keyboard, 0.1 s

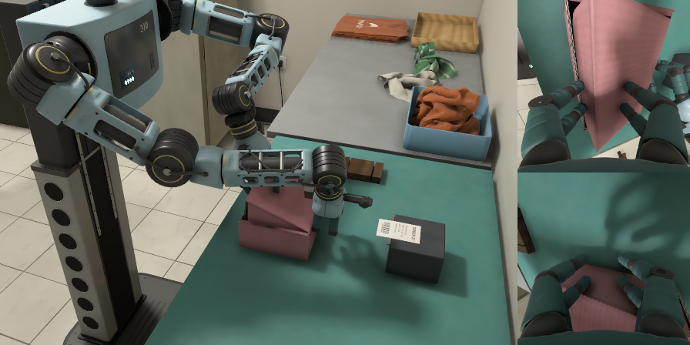R 165 715 886, 13 91 40, -28 42 -86, 39, tips 19 -28 131, 19 27 131, -19 27 131, -19 -27 131. L 16 656 937, 33 93 -18, 89 -37 -27, 51, tips 18 34 131, 19 -33 131, -19 -33 131, -19 32 131. Base. Camera 767, 0 55 83, 100 0 0

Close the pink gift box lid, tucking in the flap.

L> a2 f4 i2 j4 x11 thumb 0 -2 0 index 0 3 0 middle 0 3 0 ring 0 -3 -1
